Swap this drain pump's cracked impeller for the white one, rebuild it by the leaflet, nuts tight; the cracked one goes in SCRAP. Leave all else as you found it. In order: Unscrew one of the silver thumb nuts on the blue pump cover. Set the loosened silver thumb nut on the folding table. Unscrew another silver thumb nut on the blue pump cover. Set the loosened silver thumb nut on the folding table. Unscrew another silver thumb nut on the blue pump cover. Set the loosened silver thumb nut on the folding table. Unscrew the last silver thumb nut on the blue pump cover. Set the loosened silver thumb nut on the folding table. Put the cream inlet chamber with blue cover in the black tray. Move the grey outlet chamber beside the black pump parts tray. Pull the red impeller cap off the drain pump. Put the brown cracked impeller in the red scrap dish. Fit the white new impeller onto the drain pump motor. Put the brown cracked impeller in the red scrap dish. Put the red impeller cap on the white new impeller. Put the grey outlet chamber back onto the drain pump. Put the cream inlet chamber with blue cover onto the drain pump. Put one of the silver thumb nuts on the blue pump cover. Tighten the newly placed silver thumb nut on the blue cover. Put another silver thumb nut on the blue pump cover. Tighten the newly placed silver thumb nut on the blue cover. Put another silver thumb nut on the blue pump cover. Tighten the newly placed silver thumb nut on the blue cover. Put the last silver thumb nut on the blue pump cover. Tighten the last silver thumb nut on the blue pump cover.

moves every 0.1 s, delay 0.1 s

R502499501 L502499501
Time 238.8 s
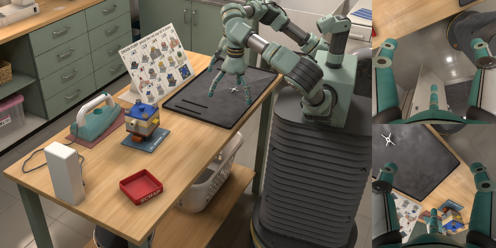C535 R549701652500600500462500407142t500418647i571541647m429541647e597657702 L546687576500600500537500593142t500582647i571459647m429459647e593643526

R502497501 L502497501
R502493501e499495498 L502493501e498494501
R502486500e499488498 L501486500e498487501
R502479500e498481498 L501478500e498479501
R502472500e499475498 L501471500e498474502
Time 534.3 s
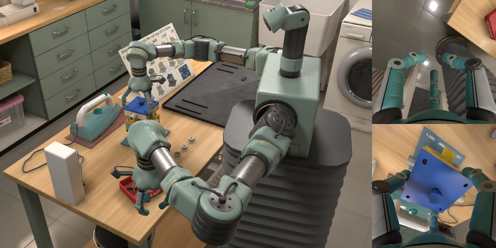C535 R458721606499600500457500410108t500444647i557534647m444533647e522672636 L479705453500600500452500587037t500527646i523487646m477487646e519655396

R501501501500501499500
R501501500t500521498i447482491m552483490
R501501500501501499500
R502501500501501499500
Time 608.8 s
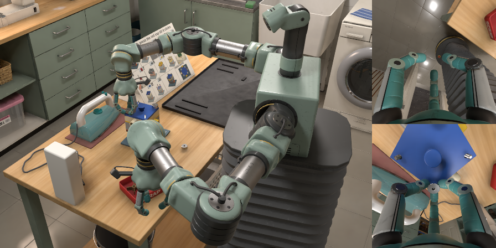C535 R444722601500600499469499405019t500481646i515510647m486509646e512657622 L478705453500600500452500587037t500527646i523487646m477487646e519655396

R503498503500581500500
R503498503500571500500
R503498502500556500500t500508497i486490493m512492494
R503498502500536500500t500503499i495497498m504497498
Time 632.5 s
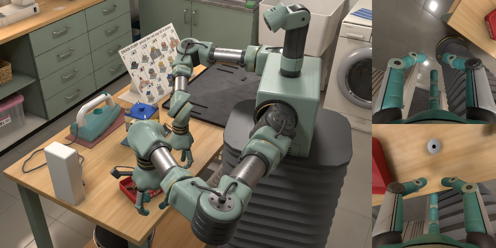C535 R498748548500600501598500521033t500475646i521513647m478512646e508665613 L479705453500600500452500587037t500527646i523487646m477487646e519655396

R499498503
R496498506
R490499513
R484499519
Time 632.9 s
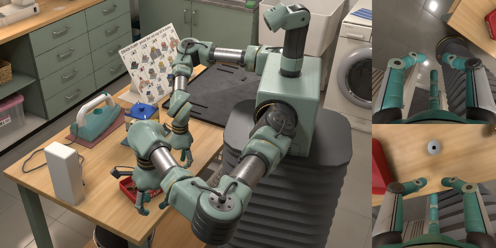C535 R497748549500600500598500521033t500475646i521513647m478512646e508665614 L479705453500600500452500587037t500527646i523487646m477487646e519655396

R479499524
R477499526
R478502525
R481506522
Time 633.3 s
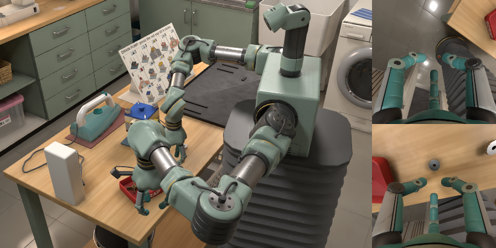C535 R491748556500600500598500521033t500475646i521513647m478512646e510664618 L479705453500600500452500587037t500527646i523487646m477487646e519655396

R487515516
R492523510
R497525506
R499521503500499500500t500504500i496497500m503498500
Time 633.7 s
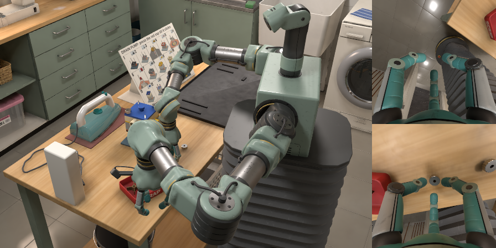C535 R486753560500600500598500521033t500475646i521513647m478512646e511666620 L479705453500600500452500587037t500527646i523487646m477487646e519655396

R501513501t500505500m504498500
R501506501500500501500t500505500i495497500m504498500
Rt500505500i495497500m504498500
Rt500505500i498499500m504498500
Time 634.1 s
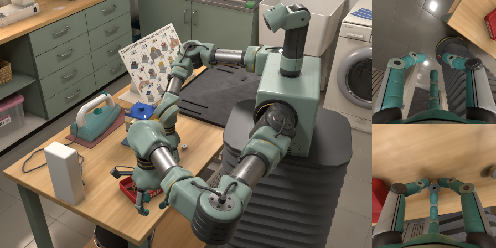C535 R486757561500600500598500522024t500480647i518510647m482510647e511670620 L479705453500600500452500587037t500527646i523487646m477487646e519655396

Rt500499500i500500499m504498500
R502499500t500504498i494496497m505497498
Rt500509495i487492493m511494494
Rt500512494i484491492m513493492
R501498500t500511495i486492493m512493493
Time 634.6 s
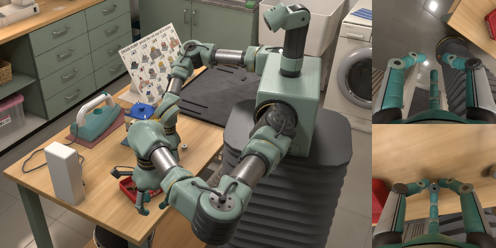C535 R486757561499600500598500521021t500481646i516509646m484509647e511670620 L479705453500600500452500587037t500527646i523487646m477487646e519655396

R501494500
R501489501
R500479501500499500500
R497469502500497500500
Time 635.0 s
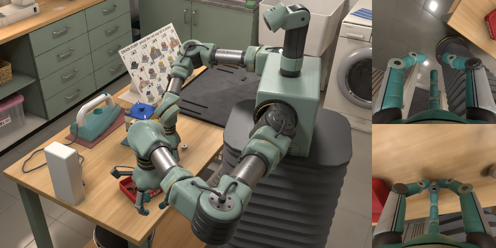C535 R486756561500600500598500522020t500482646i516509646m484510646e511669620 L479705453500600500452500587037t500527646i523487646m477487646e519655396

R488457506500490500500
R477450510500481500500
R463446517500468500500e500452496
R454445523500458499500
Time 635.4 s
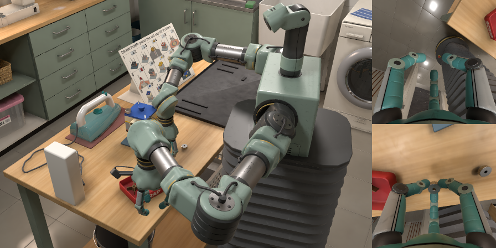C535 R483746562499600500596500529020t500482646i516509646m484510646e512661621 L479705453500600500452500587037t500527646i523487646m477487646e519655396

R449446530500450500500i486492493m513491493
R450448535500447500500t500512494i484491491m514490491
R453450539500445500500t500514494i482490490m516489490
R458451544500443500500t500515493m517489489
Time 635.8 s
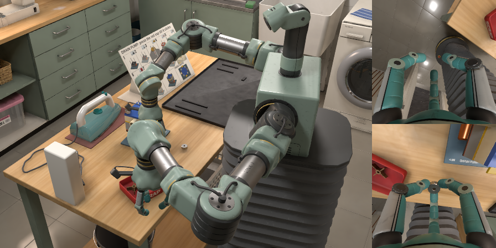C535 R468730570500600500572500569020t500482646i515509646m484509646e512648620 L478705453500600500452500587037t500527646i523487646m477487646e519655396

R464454548500442500500m517489490
R470461553500440500500
R476469557500440500500
R482479563500438500500
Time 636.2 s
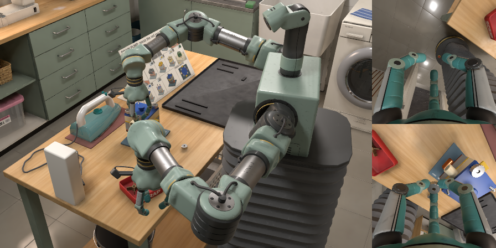C535 R455716583500600500520500598019t500482646i515509646m484509646e514640620 L479705453500600500452500587037t500527646i523487646m477487646e519655396

R488487568500438500500
R495493568500440501500
R501497566500445501500
R505501554500456500500
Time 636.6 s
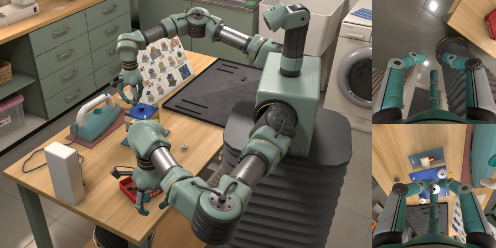C535 R450711603500600500457500590019t500482646i515509646m484509646e517639625 L479705453500600500452500587037t500527646i523487646m477487646e519655396

R506505541500468500500
R505509525500480500500
R503511513t500514494i484490491m516490491
R502509505t500511495i488492494m512492493
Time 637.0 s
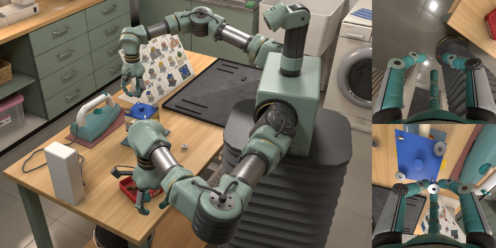C535 R451712618500600499425500566019t500482646i515509646m484509646e520641631 L479705453500600500452500587037t500527646i523487646m477487646e519655396

hold
Ri488493494
Rm512492494
hold
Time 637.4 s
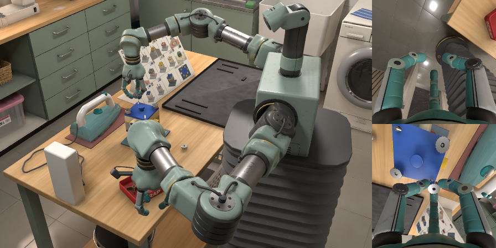C535 R451715619500600500423500563020t500482646i515508646m484509646e520642631 L478705453500600500452500587037t500527646i523487646m477487646e520655396

hold
R502499500
hold
R503501500
R504502501
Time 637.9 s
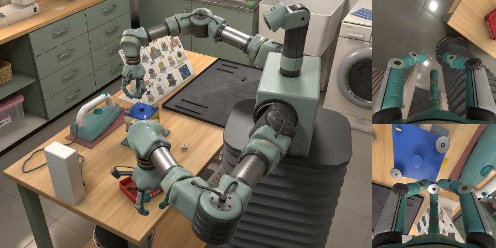C535 R451715619500600500423500563020t500482646i515509646m484509646e520642631 L479705453500600500452500587037t500527646i523487646m477487646e519655396

R505504501
R505505501
R505505501
R505505501
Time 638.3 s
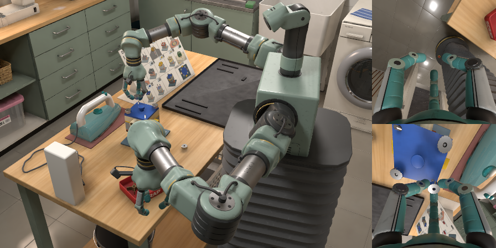C535 R452716619500600500423500563020t500482646i515509646m484509646e521643632 L479705453500600500452500587037t500527646i523487646m477487646e519655396

R504505501
R504505500
R503505500
R502505500
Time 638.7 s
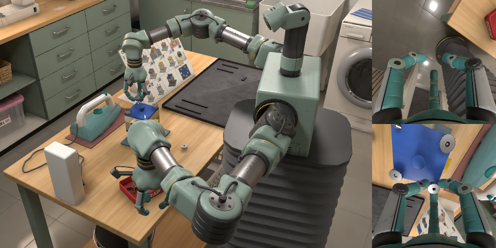C535 R453718619500600500423500563020t500482646i515509646m484509646e521644633 L479705453500600500452500587037t500527646i523487646m477487646e519655396

R502505501
R502505501i487491494m513490493
R502499501t500513494i485490492m515489491
Rt500514493i484489491m516488490
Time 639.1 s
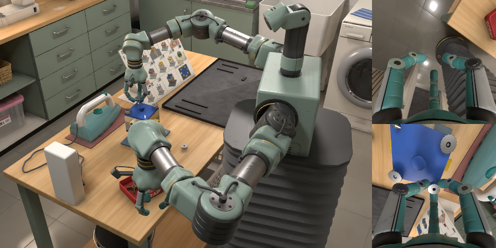C535 R453719619499600500423500563020t500482646i515509646m484509646e521644633 L479705453500600500452500587037t500527646i523487646m477487646e519655396

hold
hold
hold
hold
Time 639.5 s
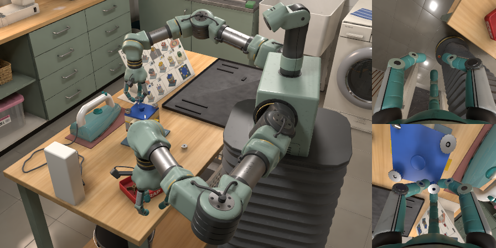C535 R453719619500600500423500563019t500482646i515508646m484509646e521644633 L478705453500600500452500587037t500527646i523487646m477487646e519655396

hold
R501500501
R501500501t500512494i487492492m513490492
Rt500511495i489493494m512491494
hold
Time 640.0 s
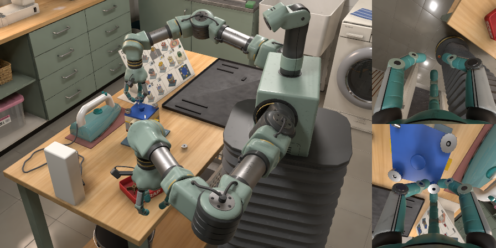C535 R453719619500600500423500563019t500482646i515508646m484508646e521644633 L479705453500600500452500587037t500527646i523487646m477487646e519655396

R502498500
R502498499
hold
R502499499
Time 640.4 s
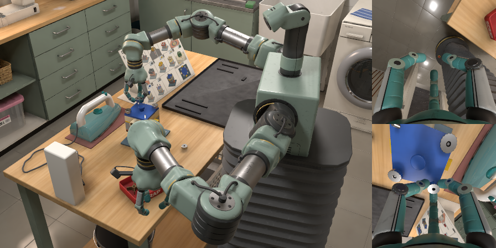C535 R453719619500600500423500563020t500482646i515508646m483508646e521644633 L479705453500600500452500587037t500527646i523487646m477487646e519655396

R503499500
hold
R503498501t500512495i489492494m514491492
R502498501t500511495i490492494m513492492
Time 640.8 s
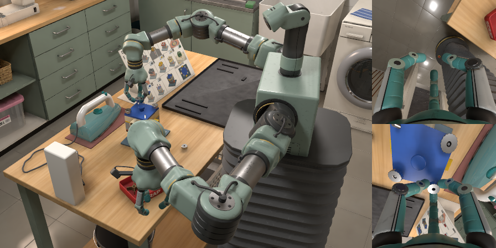C535 R453719619500600500423500563020t500482646i515508646m483508646e521644633 L479705453500600500452500587037t500527646i523487646m477487646e519655396

R501499500
R500499500m512491493
hold
hold
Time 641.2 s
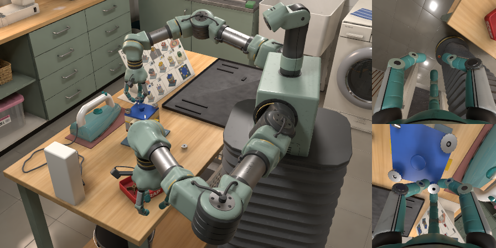C535 R453719619500600500423500563020t500482646i515508646m484508646e521644633 L479705453500600500452500587037t500527646i523487646m477487646e520655396

Rt500512494i488492493m513491493
R502499500t500514494i486491493m515490492
Rt500515493i485490492m517489491
Rt500516492i484490491m517489490
Rt500514494i487491493m515490492
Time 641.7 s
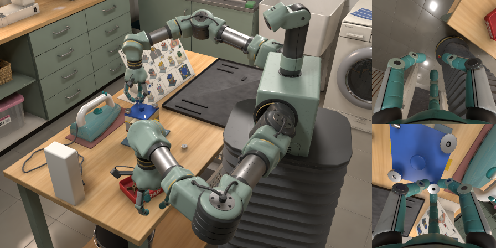C535 R453719619500600500423500563019t500482646i515508646m484508646e521644633 L479705453500600500452500587037t500527646i523487646m477487646e519655396

Rt500511495i490493494m512492493
hold
hold
R502501500
R501503500
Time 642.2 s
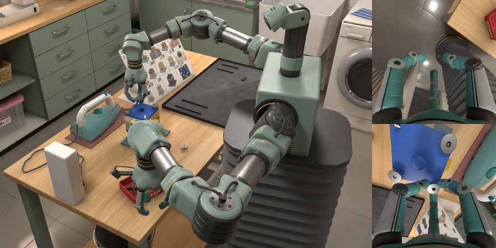C535 R453719619500600500423500563020t500482646i515508646m483509646e521644633 L479705453500600500452500587037t500527646i523487646m477487646e519655396

R501505500
R501506500
Rt500512494i489492494m513491493
R502503500t500514494i487491493m515490492
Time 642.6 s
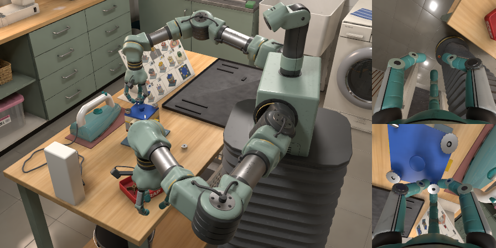C535 R453721619500600500423500563020t500482646i515508646m483508646e521645633 L479705453500600500452500587037t500527646i523487646m477487646e519655396

Rt500515493i485490492m517489491
Rt500516492i485489491m518488489
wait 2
R501499500500511500500t500515493i486490492m518489490
R501500501500525500500
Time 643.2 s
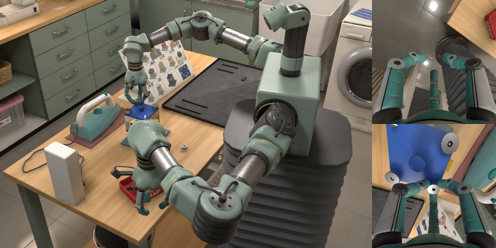C535 R453721619500600500423500563019t500482646i514508646m483509646e521646633 L479705453500600500452500587037t500527646i523487646m477487646e519655396

R500500501500545500500t499514493i487490492m517489490
R500500501500560500500
R500500501500571500500
R500500501500576500500i487491493m516489491
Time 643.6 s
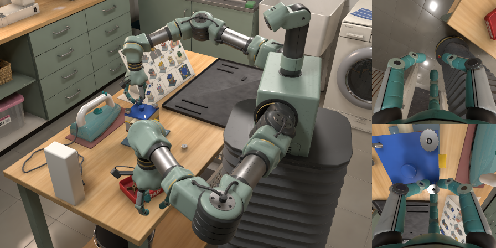C535 R453721619500600500458500591019t500482646i514508646m483509646e520646633 L479705453500600500452500587037t500527646i523487646m477487646e519655396

R500500502500579500500
R500499502500579500500
R500499502500580500500
R500500503500580500500
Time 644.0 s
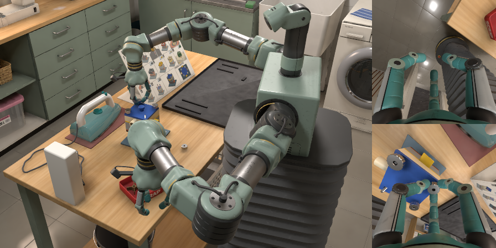C535 R453722619500600500537500593019t500482646i514508646m483509646e520647633 L479705453500600500452500587037t500527646i523487646m477487646e519655396

R500500503500580500500
R501500503500580500500t499513494i488491493m516489491
R501499503500580500500
R501500503500580500500
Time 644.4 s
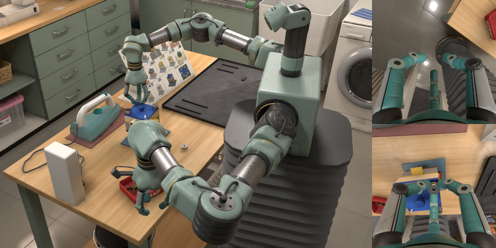C535 R453722620500600499594500534019t500483646i514508646m483509646e520648633 L479705453500600500452500587037t500527646i523487646m477487646e519655396

R501500503500579500500
R502500503500579500500
R502500503501579500500
R503500503501580500500
